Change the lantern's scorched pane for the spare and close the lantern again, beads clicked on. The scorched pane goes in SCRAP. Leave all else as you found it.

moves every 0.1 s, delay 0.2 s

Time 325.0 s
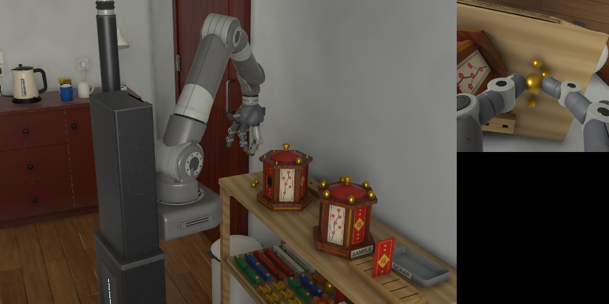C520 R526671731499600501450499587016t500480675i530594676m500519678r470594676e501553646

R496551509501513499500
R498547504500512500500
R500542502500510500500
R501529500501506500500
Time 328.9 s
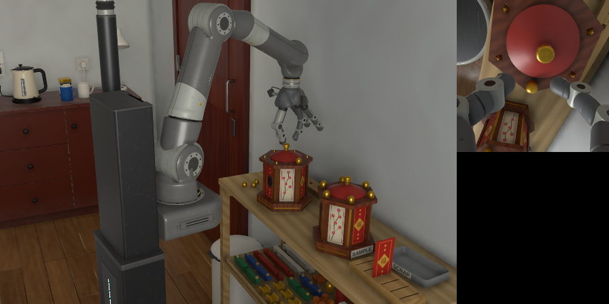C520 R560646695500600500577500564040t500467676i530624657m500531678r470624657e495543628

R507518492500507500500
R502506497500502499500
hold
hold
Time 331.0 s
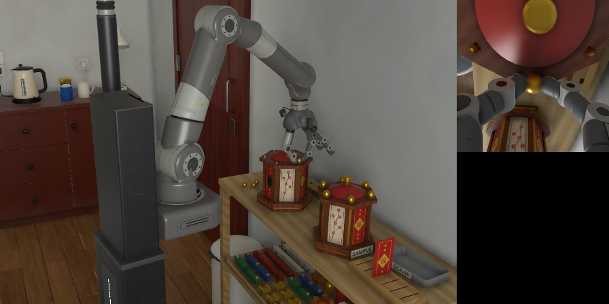C520 R568662686505600503587495548014t500481675i530615665m500518677r470615665e498544629

R501494500498500504500i500492505r500492505
R501497501498500504500i500492504r500492504
hold
hold
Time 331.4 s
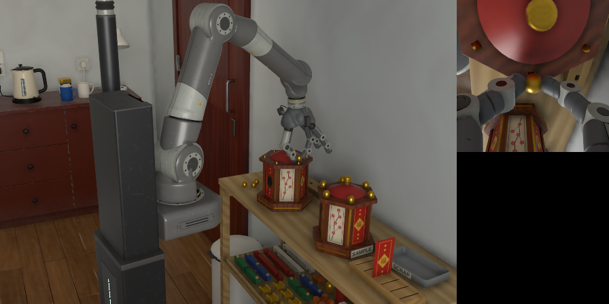C520 R567660686507600504587492548015t500480676i530605672m500519678r470605672e496543628

Rt500511496i500496502r500496502
R500497500t500510496i500495502m500485494r500495502
R498482503t500508497m500487495
R495466508500499500500t500506498m500489496
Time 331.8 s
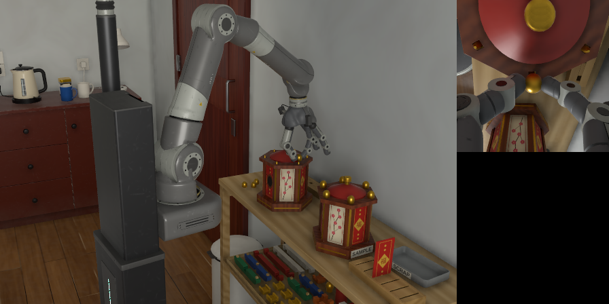C520 R567659686505600503587494548015t500480676i530598675m500519678r470598675e497544628

R487464520499499501500t500505498m500491497
R480472533499499501500t500506498m500490497
R476488542499499501500m500489496
R472502545499499501500t500507498m500488496
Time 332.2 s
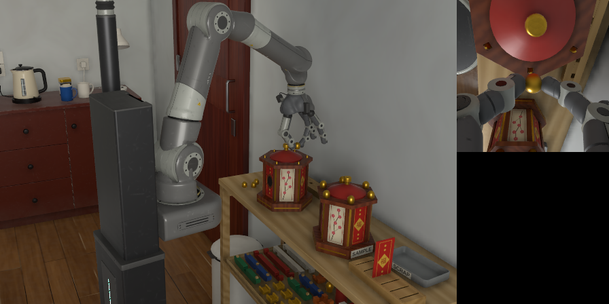C520 R565648690505600503587494549016t500480676i530594676m500519678r470594676e494542626

R472512545500499501500t500508497
R472517545500499501500t500506498m500490496
R473520543500499501500t500507498m500489496
R474523543500498501500t500506498m500490496
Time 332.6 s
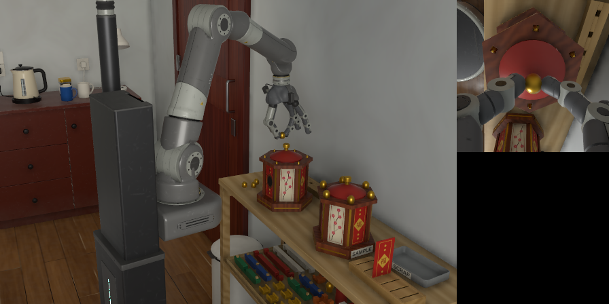C520 R553647710504600502586496551016t500480676i530594676m500519678r470594676e494545634

R475527541t500507498m500489496
R476530539m500488495
R478534536501499501500t500508497
R480538533e500521531
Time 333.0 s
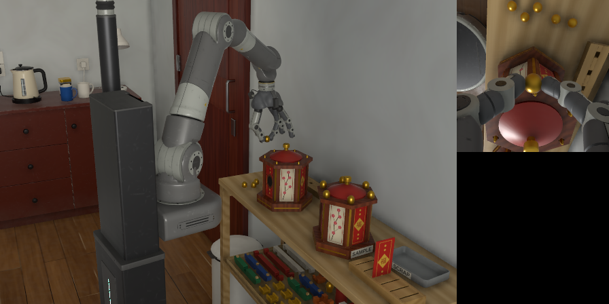C520 R543655726503600500585498552016t500480676i530594676m500519678r470594676e496552648

R483543528500499501500m500488496
R485546524
R489549518501499500500
R492550513501498500500
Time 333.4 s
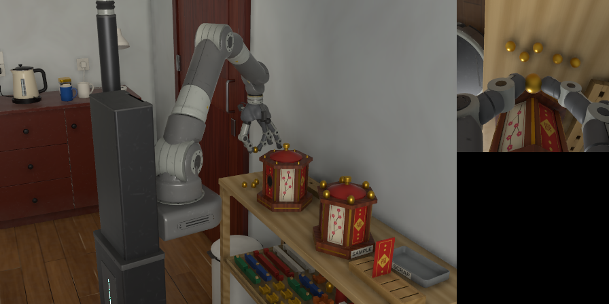C520 R532674743501600500585499553016t500480676i530594676m500519678r470594676e496562662

R496548508
R498543504501499501500
R500529501
R501516499
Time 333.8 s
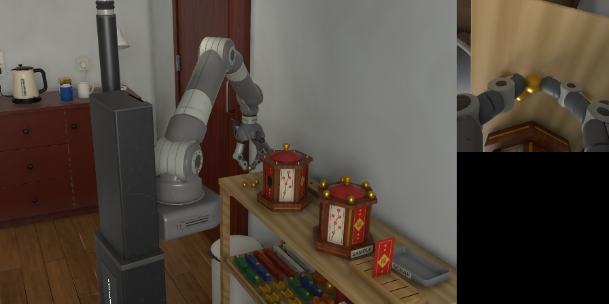C520 R528693750501600499584500555016t500480676i530594676m500519678r470594676e498573673

R501508499t500506498m500490496
R500504499t500504499i500502499m500493498r500502499
Rt500503499i500507497m500494498r500507497
Ri500509496r500509496
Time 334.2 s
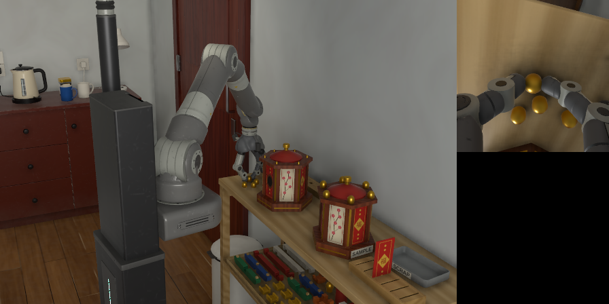C520 R528705750500600500583500556016t500480676i530594676m500519678r470594676e500578676

Ri500509496r500509496
Ri500506497r500506497
Rt500503499i500503498m500496498r500503498
R500500500t500501500i500498501m500498500r500498501
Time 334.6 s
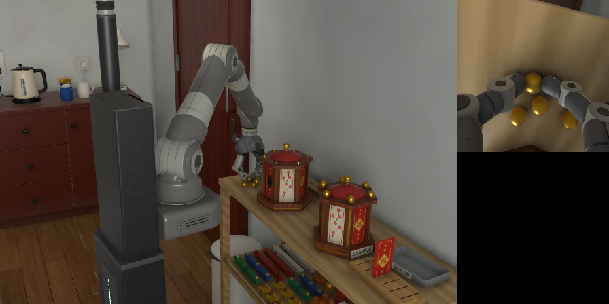C520 R528705750500600500583500556017t500479676i530601673m500520678r470601673e500578676

Rt500499500i500496502m500501500r500496502
Rt500498500i500497502m500502500r500497502
Rt500496500m500503500
R500499500t500495500m500504500
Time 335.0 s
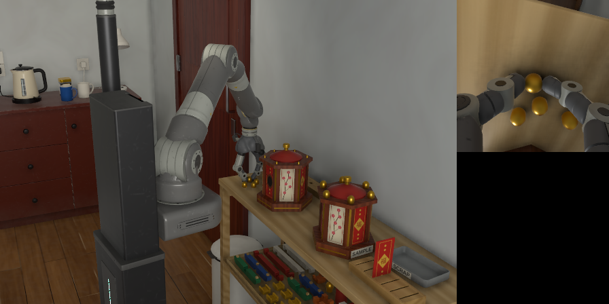C520 R528705750500600500583500555018t500479676i530603672m500521678r470603672e500578676

R500497500t500490500i500511493m500509500r500511493
R500489500i500515490r500515490
R501479499i500515490m500505500r500515490
R502467497500501499500i500513490r500513490
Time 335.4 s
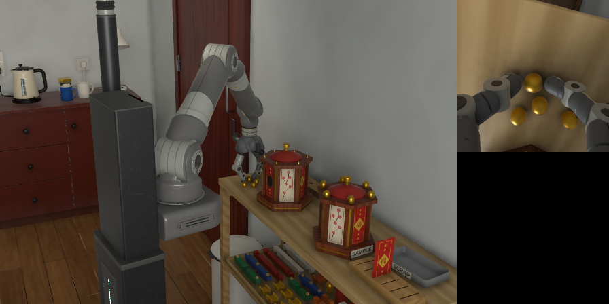C520 R528705750500600500583500555029t500474676i530604672m500526678r470604672e500577675

R503459495i500509493r500509493
R505453491500501500500i500506495r500506495
R509453485500501500500
R514455479500502499500i500501499r500501499
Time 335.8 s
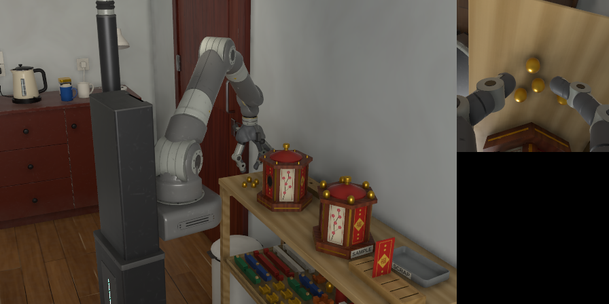C520 R529691749501600500584499555039t500468676i530622660m500530678r470622660e498570670

R516458476
R518461473500501500500
R520465469500501500500
R522467466500502499500i500502498r500502498
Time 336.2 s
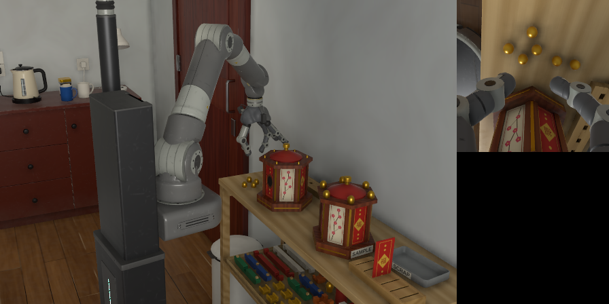C520 R534671741502600501585498553039t500468676i530624658m500530678r470624658e496559659

R523469466
R522472465499501500500
R523473464499501500500
R524474462500502499500i500503497r500503497
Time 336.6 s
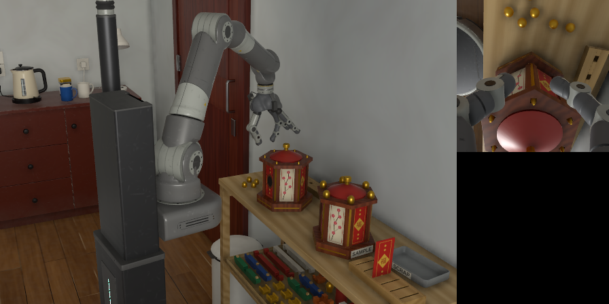C520 R542658728503600503586496551039t500468676i530623659m500530678r470623659e495550646

R524478462
R521489467
R518500474499501500500
R511503486
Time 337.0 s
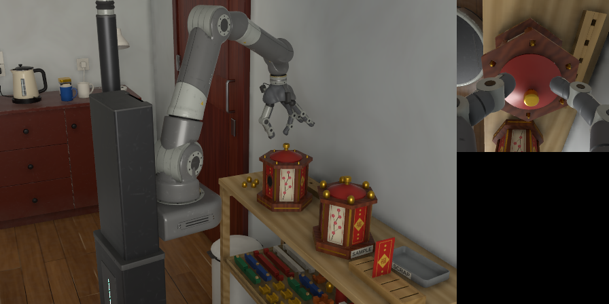C520 R554645710504600503587495549039t500468676i530623659m500530678r470623659e493545634

hold
hold
R499500500
Rt500499500m500501500
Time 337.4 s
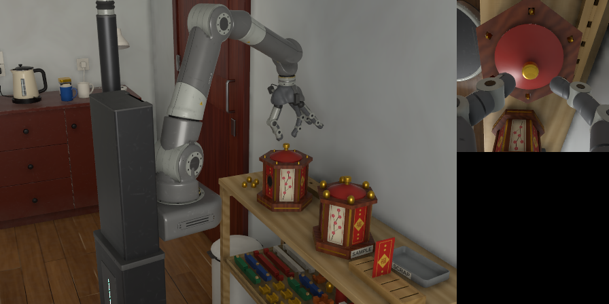C520 R559645703504600502587495549039t500468676i530622659m500530678r470622659e494544631

Rt500486502i500502497m500514502r500502497
Rt500457502i500503496m500540501r500503496
Rt500433492i500502497m500569490r500502497
Rt500431481i500499499m500565485r500499499
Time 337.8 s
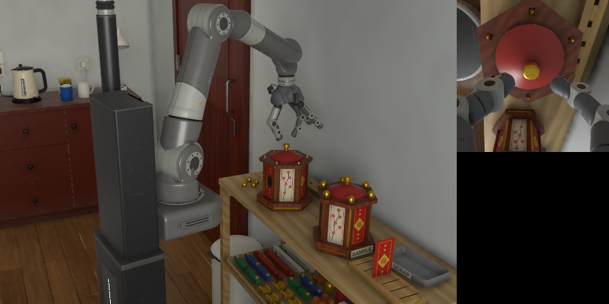C520 R558645703504600502587495549045t500465677i530622659m500533679r470622659e494544631

Rt500448477i500499499m500540486r500499499
Ri500499499m500525486r500499499
Ri500500498m500514491r500500498
Rt500497498i500504495r500504495
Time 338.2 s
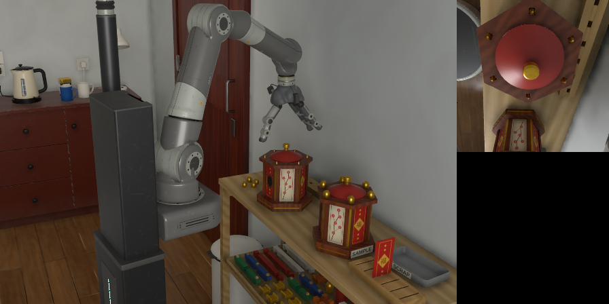C520 R558645703504600502587495549152t500401670i530618663m500601671r470618663e494544631

Rt500497497i500502496r500502496
R500502500t500506505i500490504m500497501r500490504
R500516500t500512510i500489506m500488508r500489506
R500535500i500491506m500487509r500491506
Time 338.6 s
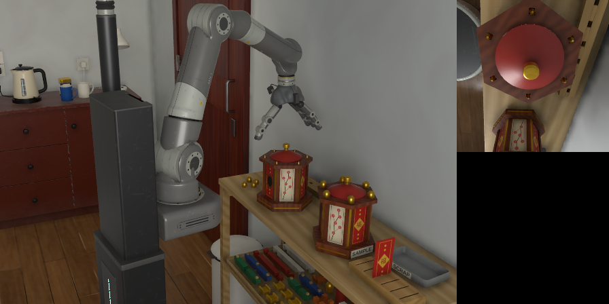C520 R558645703504600502587495549152t500383658i530617662m500618660r470617662e494544631

R501543500t500512509i500490507m500488508r500490507
R501541499t500512508i500487508m500489507r500487508
R500530499501500499500t500512507i500487508m500487508r500487508
R499519500t500511507i500488506m500489508r500488506
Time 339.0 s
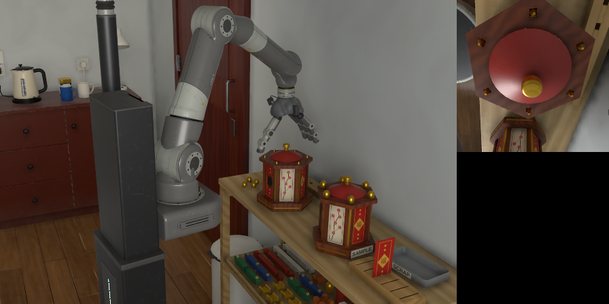C520 R559655703504600502587496549152t500392666i530606668m500607668r470606668e497546635

R499509500t500510504i500490503m500489505r500490503
R500504500t500499499i500496501m500494502r500496501
Rt500496498i500502500m500495501r500502500
R500502499t500507504i500494503m500496502r500494503
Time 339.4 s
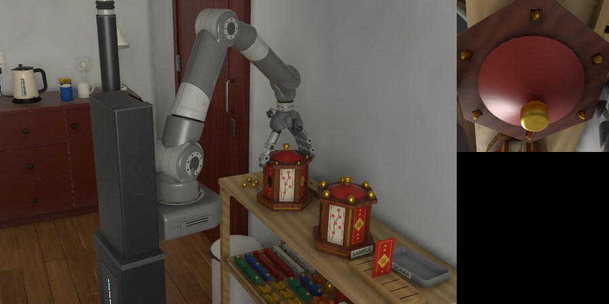C520 R559667703505600502587495549152t500403674i530592677m500594676r470592677e499548638

Rt500520509i500487505m500492504r500487505
Rt500531510i500483505m500487505r500483505
R500501500t500529510m500486505
Rt500530510i500482505m500484505r500482505
